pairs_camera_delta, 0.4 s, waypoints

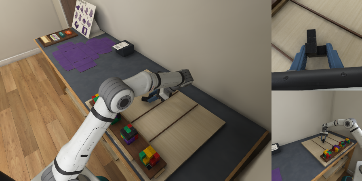R 84 38 926, -64 43 64, 24 -68 69, 37. Camera 725, -6 -72 -69

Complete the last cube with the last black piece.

position x=+7 y=+9 z=-60 rotation rx=-5.0 ry=+19.0 rz=-2.3 grip=-10
